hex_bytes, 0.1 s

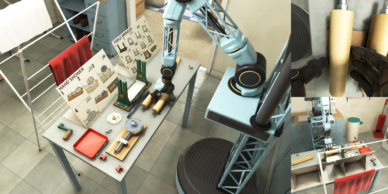R 107 1124 1043, -8 100 5, -86 -9 50, 52, tips 0 -39 176, 30 37 178, 0 37 178, -30 37 178. Camera 1160, 0 73 69, 100 0 0

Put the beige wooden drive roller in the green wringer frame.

800800800800800800AEB80081F7FF8007DE8008007DE7FF8007DE800
